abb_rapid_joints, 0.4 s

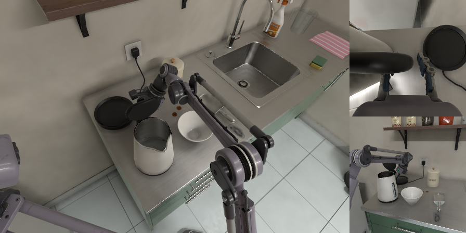R joints -31 37 106 34 95 83, 398 399 1013, -36 43 -83, 76 65 1, 50. Camera -10 217 1643, 59 5 -81, 16 -98 6
MoveAbsJ [-31.5,37.4,105.9,34.0,94.6,82.6], vmax, fine, tool0;
g_MoveTo 49.8;

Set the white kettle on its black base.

MoveAbsJ [-31.5,37.4,105.8,34.0,94.6,82.6], vmax, fine, tool0;
g_MoveTo 0.0;
